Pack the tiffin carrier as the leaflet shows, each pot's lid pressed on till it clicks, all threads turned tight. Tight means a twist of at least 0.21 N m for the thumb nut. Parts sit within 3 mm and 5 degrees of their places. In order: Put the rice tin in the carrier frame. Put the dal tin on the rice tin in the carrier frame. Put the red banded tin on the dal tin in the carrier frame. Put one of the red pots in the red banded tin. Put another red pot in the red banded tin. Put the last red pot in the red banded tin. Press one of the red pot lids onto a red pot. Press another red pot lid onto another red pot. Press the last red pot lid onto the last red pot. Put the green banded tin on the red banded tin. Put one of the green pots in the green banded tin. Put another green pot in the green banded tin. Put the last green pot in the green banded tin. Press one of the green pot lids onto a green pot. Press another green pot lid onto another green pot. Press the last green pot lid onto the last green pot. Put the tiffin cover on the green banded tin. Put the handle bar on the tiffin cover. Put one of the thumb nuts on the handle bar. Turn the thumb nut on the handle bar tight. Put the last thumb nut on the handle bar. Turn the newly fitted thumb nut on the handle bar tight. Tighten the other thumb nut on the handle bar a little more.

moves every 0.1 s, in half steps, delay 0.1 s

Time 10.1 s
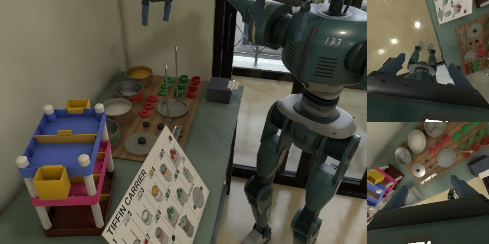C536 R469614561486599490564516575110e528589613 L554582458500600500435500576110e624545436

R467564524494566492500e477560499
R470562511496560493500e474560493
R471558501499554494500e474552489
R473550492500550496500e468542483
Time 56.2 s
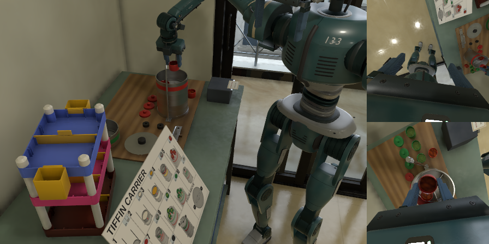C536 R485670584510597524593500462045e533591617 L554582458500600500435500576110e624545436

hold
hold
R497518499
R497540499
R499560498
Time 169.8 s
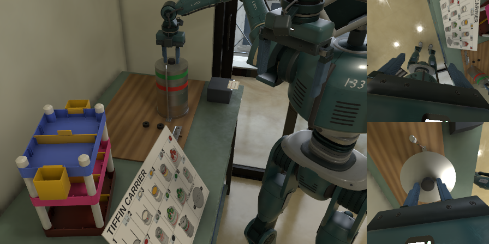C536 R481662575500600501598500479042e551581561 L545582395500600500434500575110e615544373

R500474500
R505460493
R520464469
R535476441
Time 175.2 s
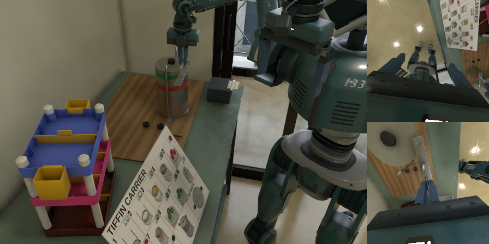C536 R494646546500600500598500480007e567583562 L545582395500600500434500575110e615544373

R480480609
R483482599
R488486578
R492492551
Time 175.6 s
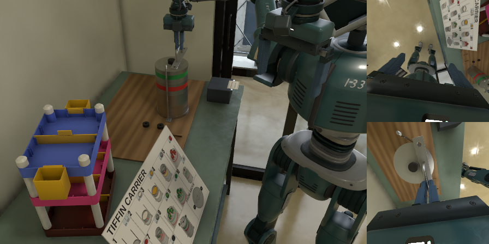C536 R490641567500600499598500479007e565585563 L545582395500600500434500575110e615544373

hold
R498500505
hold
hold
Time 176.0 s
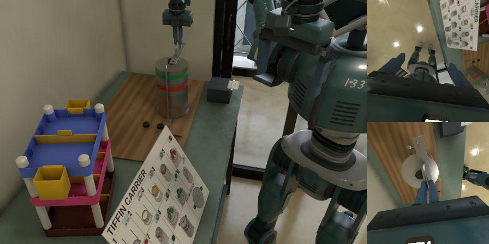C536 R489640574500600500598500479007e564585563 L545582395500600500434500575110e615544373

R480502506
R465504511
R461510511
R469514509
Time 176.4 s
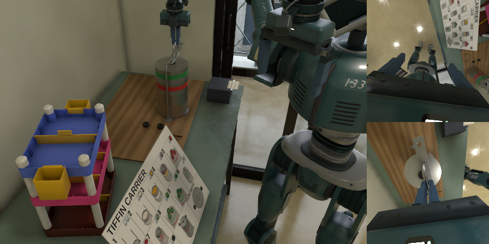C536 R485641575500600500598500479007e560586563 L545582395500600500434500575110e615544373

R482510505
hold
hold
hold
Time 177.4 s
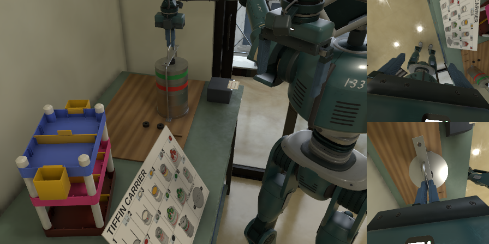C536 R481644576500600500598500479007e556587564 L545582395500600500434500575110e615544373

R499512498
R500510500
R500510500
R500510500
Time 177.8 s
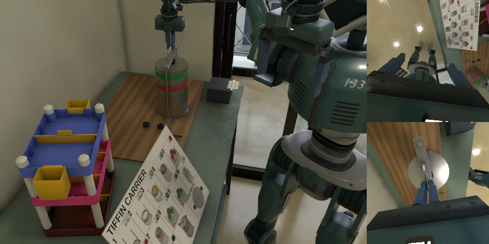C536 R481646576500600500598500479007e556588564 L545582395500600500434500575110e615544373

R500512500
R500510500
R500500500
hold
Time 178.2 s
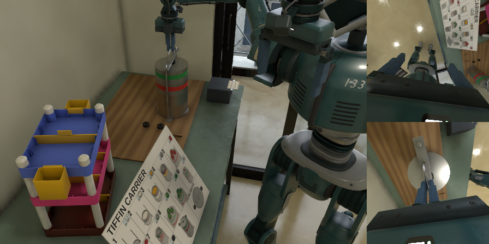C536 R481648576499600500598501479007e556588564 L545582395500600500434500575110e615544373

hold
hold
hold
hold
R500500500500500500517
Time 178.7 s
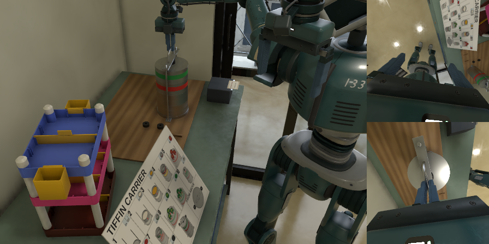C536 R481648576500600500598500479007e556588564 L545582395500600500434500575110e615544373

hold
hold
hold
hold
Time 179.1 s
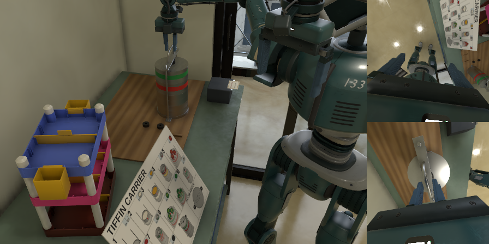C536 R481648576500600500598500479024e556588564 L545582395500600500434500575110e615544373

R500482500
R502458499500498500500
R511452487504492500500
R524462472508484498500
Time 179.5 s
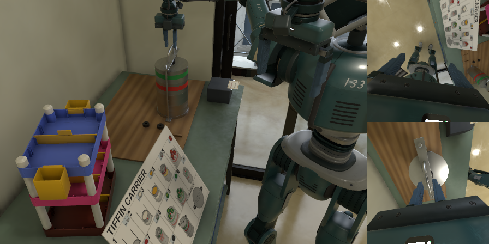C536 R481643576500600500598500480024e556587564 L545582395500600500434500575110e615544373

R534482458513474498500
R542504449515468499500
R539524449517466498500
R530538453518466500500
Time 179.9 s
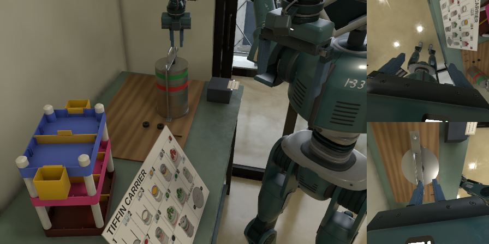C536 R489641567499599510600501499024e564583562 L545582395500600500434500575110e615544373

R519548459518464500500e521506501
R513556464517464503500e515512503
R507562470517466503500
R501568470518466504500
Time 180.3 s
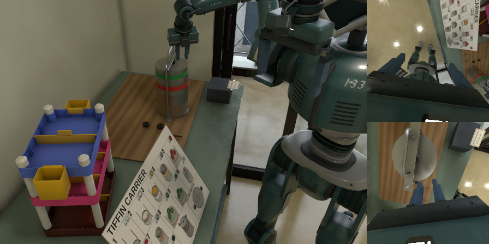C536 R493651559494597523597500525024e569583562 L545582395500600500434500575110e615544373

R493566474513470504500
R493556481509476504500
R495536489506486504500
hold
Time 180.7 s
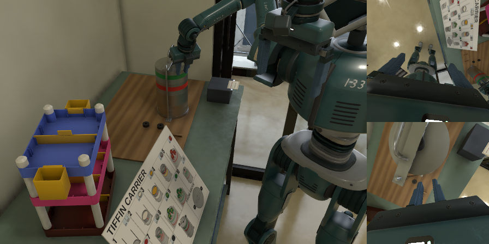C536 R492664554486594530590500543024e566584563 L545582395500600500434500575110e615544373

R499502498500498500500
hold
hold
R498522505506502504500e490506503
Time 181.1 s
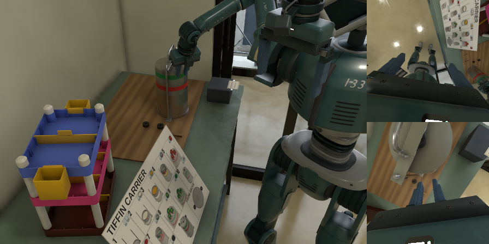C536 R492665553485594530589500545024e565585563 L545582395500600500434500575110e615544373

R499542507514502506500e480512506
R499550507515500508500
R497542508513498507500
R496526513509500504500
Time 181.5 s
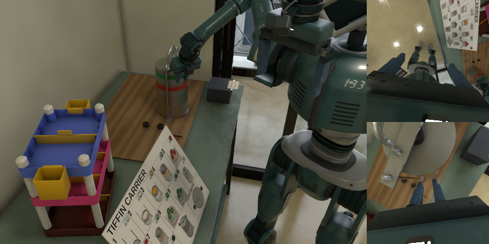C536 R492673555481590538590500544024e562587564 L545582395500600500434500575110e615545373

R492510515
R494500514
R497500511
R497500508
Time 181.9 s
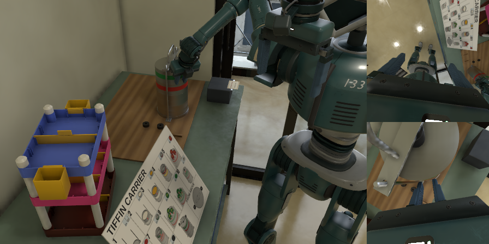C536 R490675558480589541590500544024e560587564 L545582395500600500434500575110e615545373

hold
R498498505
hold
R498500505
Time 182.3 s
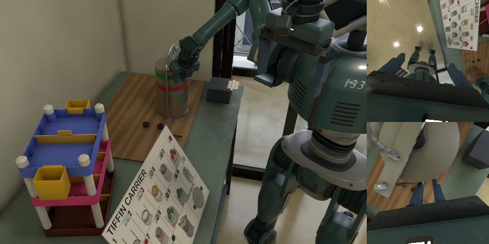C536 R490675558480589540590500544024e560587564 L545582395500600500434500575110e615545373

R499500503
R502500499500500500500
R505498493499500498500
R509490482494500496500
R510484475488500495500
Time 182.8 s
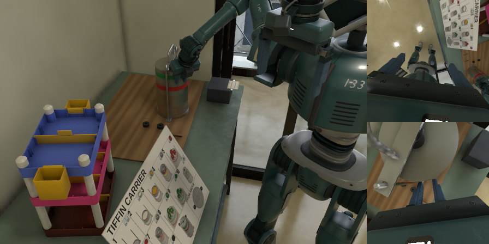C536 R491675557481590540590500544024e560587564 L545582395500600500434500575110e615545373

R509488482491500496500
hold
hold
hold
R498518501506500504500e489512505
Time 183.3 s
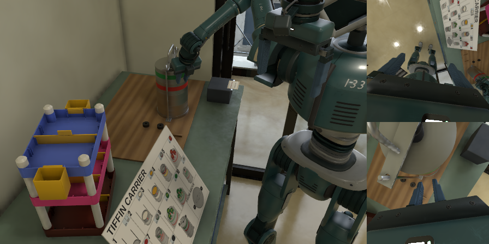C536 R492673554483592535590500544024e562586563 L545582395500600500434500575110e615545373

R497536504514500506500e474518507
R496542505516500510500
R495536507515500508500
R494522510509500504500
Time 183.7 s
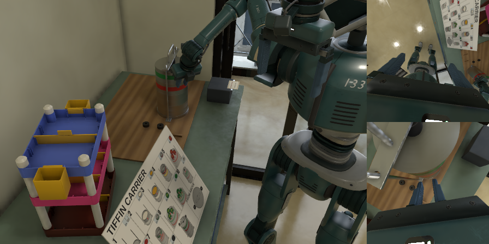C536 R492678555479588542590500544024e557589564 L545582395500600500434500575110e615545373

R494510514505500502500
R495502516
R495500512
R497500508
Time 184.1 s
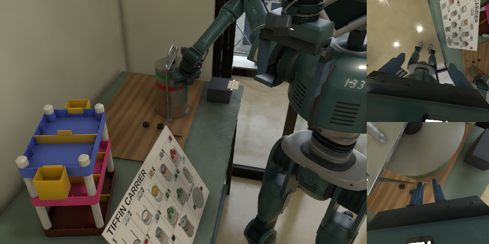C536 R490682558477586546590500544024e554590564 L545582395500600500434500575110e615545373

R498500505
R497500508
hold
hold
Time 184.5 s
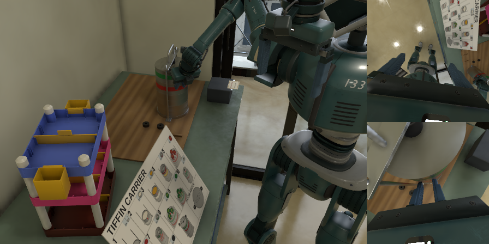C536 R490682558477586546590500544024e555590564 L545582395500600500434500575110e615545373

R499500503500500500500
R502498499
R504496491497500499500
R510492479491500496500
R513486473486500494500e518496500
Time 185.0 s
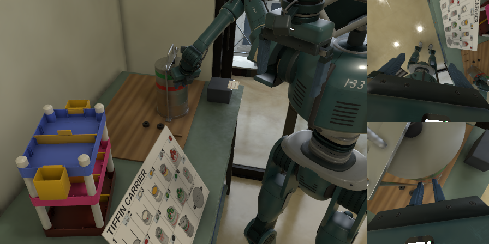C536 R490681558477586545590500544024e555589564 L545582395500600500434500575110e615545373

R508488480488500495500
R503496492
hold
hold
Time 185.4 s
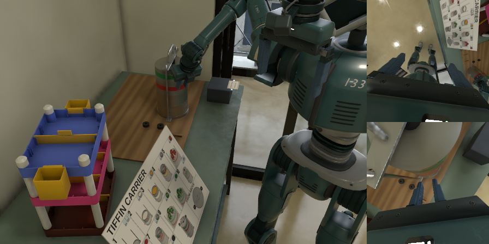C536 R492679554480590539590500544024e557588564 L545582395500600500434500575110e615544373

R495502489500500500520
R488510477500502500500
R478538466497512499500
R465566462492522497500
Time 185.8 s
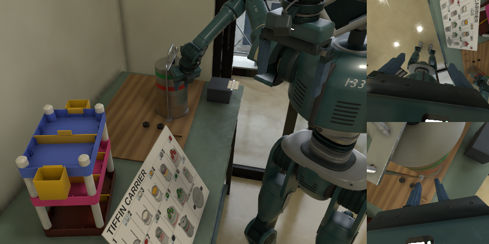C536 R491680552481590539590500544038e555589564 L545582395500600500434500575110e615544373

R449584466487534496500
R439592473484544495500e397566483
R435590479483546497500
R437582483484542499500
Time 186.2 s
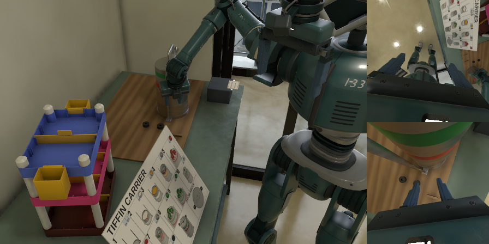C536 R481696545492594534598500522044e535601563 L545582395500600500434500575110e615544373

R448564486487532500500
R463544490492520502500
R482522496496510502500
hold
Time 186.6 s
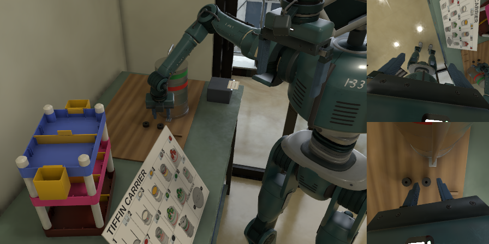C536 R470710542501596526600500498044e520609556 L545582395500600500434500575110e615544373

hold
hold
R498524501
R496546500500498500500
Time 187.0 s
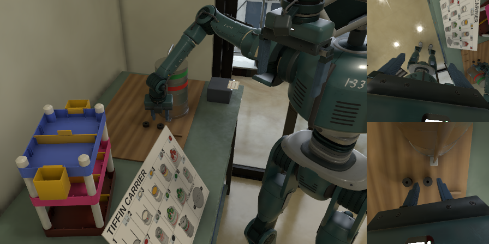C536 R470711542501597526600500496044e519609556 L545582395500600500434500575110e615544373

R496552500
R498540501
R500522500
hold
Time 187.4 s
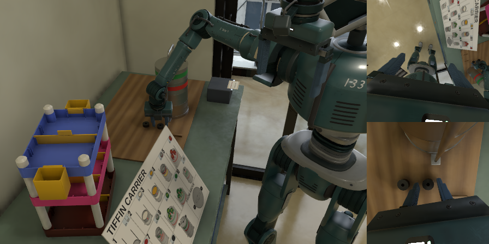C536 R469721542501597526600500497044e513612552 L545582395500600500434500575110e615544373

hold
hold
R500500500500500500477
hold
hold
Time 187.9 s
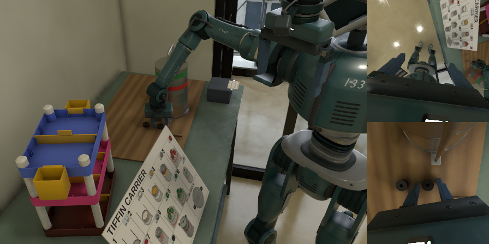C536 R469721542501597526600500497041e513612552 L545582395500600500434500575110e615544373

hold
hold
hold
R500486500500500500492
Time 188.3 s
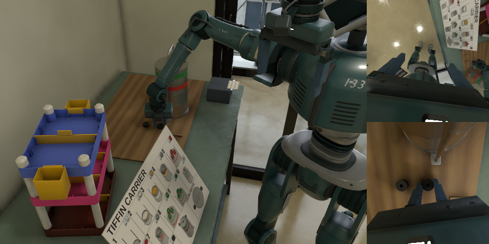C536 R469721542501597526600500497028e513612552 L545582395500600500434500575110e615544373

R497462499
R496430497
R493398495e550480533
R489378492e555486533
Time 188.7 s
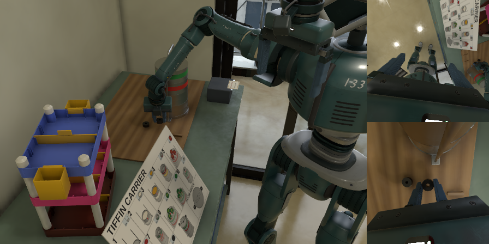C536 R468711541500597526600500497028e517610554 L545582395500600500434500575110e615544373

R488372490499502498500
R489370492
R488368495
R488368504e526496511
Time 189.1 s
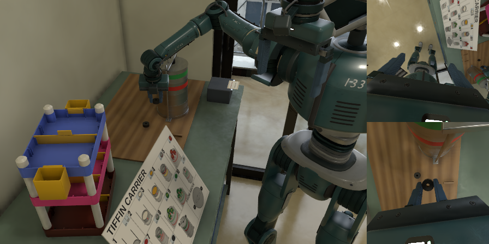C536 R466684540500597525600500497028e527606560 L545582395500600500434500575110e615544373

R491370518e517500507
R493376539e520500508
R498386562e522488507
R504404586e529476508
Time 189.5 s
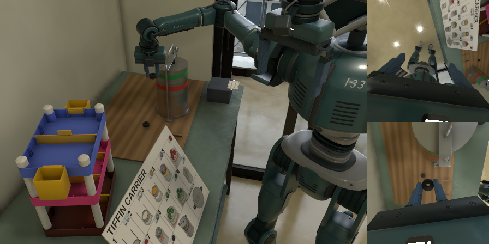C536 R464657545500597526600500497028e532605562 L545582395500600500434500575110e615544373

R509422605e532460506
R514440619e536456504
R517456626
R525470627
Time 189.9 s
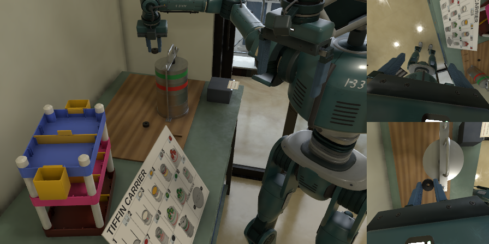C536 R466642568501597526600500497028e539599564 L545582395500600500434500575110e615544373

R537486625
R556504613e544504511
R569524591
R570538561
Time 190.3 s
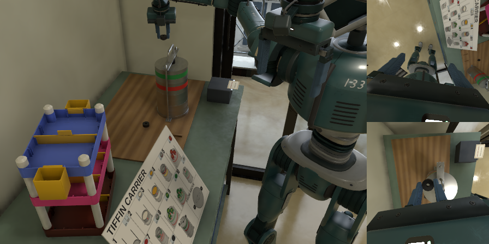C536 R475640592500597526600500497028e547596565 L545582395500600500434500575110e615545373

R561540532
R539528511499500498500
R517514503
hold
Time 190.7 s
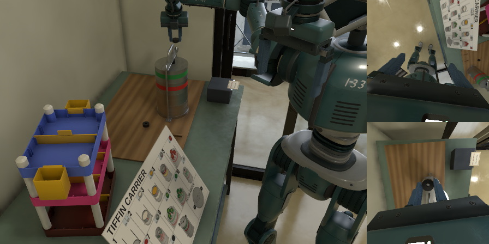C536 R485647599501597526600500497028e558598567 L545582395500600500434500575110e615544373

hold
hold
R499512498
R499526498
R499528498
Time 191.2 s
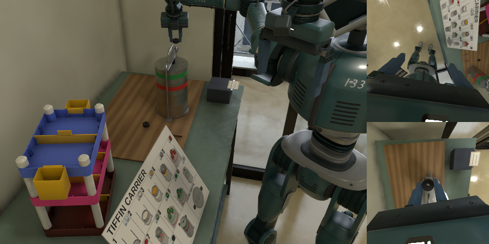C536 R485648599501597526600500497028e558599567 L545582395500600500434500575110e615544373

R499520498
R499516498
R500514500
R501510502
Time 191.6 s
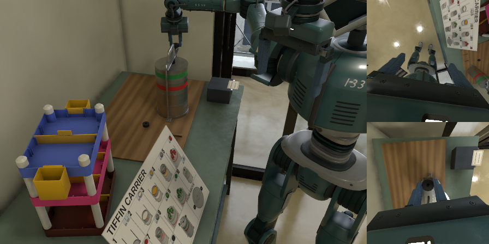C536 R485653598501597526600500497028e558600567 L545582395500600500434500575110e615544373

hold
hold
R498502501
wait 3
R500502500500500500511
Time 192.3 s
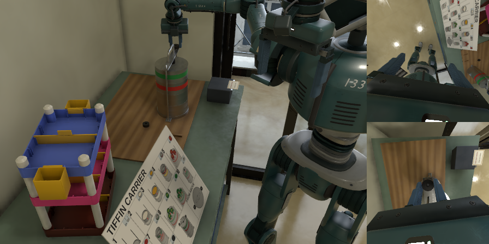C536 R485654598501597526600500497028e558600567 L545582395500600500434500575110e615544373

hold
R501500502
hold
hold
